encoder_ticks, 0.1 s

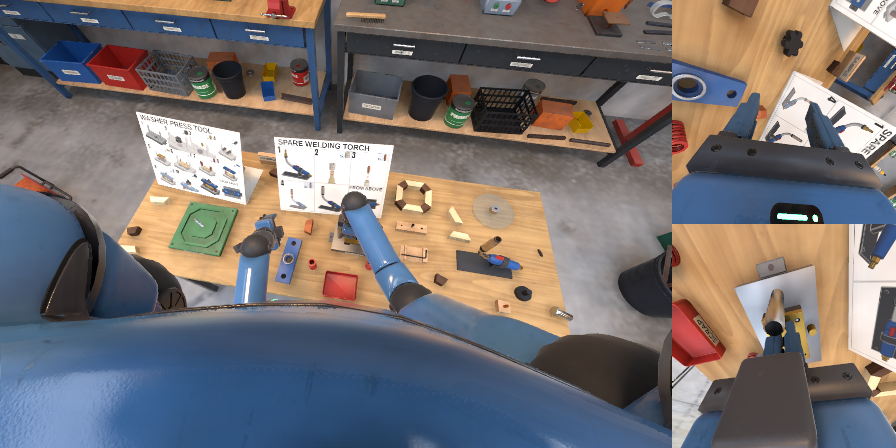R joints -31 16 70 0 -86 -55, 468 18 66, 1 0 -100, 100 -6 1, 8. L joints 11 -24 116 0 -52 -80, 421 282 137, 63 12 -77, 71 31 63, 65. Torso joints 838. Base. Camera 91 10 923, 43 7 -90, 17 -99 0
1693,2234,2849,2046,1065,1420,8,2172,1775,3364,2045,1459,1140,65,838,0,0,2048

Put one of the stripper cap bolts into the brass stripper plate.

1689,2231,2852,2046,1064,1714,0,2172,1775,3363,2046,1459,1140,65,838,0,0,2048
